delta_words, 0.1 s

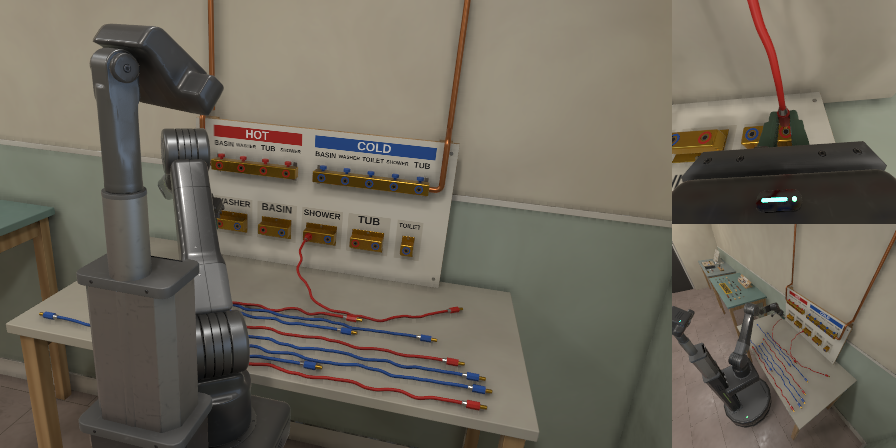R -366 590 1550, 11 86 49, -97 0 23, 16. Base. Camera 1531, 2 34 94, 100 -6 0

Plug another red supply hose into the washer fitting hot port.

R away 2 tipaway 0 close 16
